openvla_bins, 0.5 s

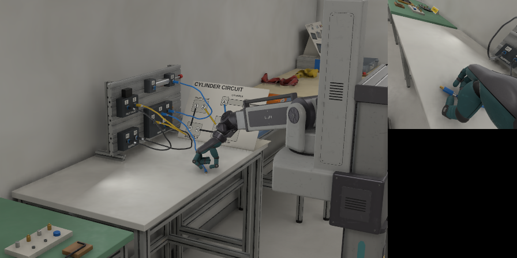R 50 169 2372, 3 100 1, -99 3 -10, 10, tips 17 27 104, 18 68 105, 6 36 86, -8 31 78, -18 33 70. Base. Camera 809, 0 -96 -27

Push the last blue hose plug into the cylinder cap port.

126 140 128 128 129 130 16 128 131 128 128 125 128 128 128 128 128 128 128 128 128 128 128 128 128
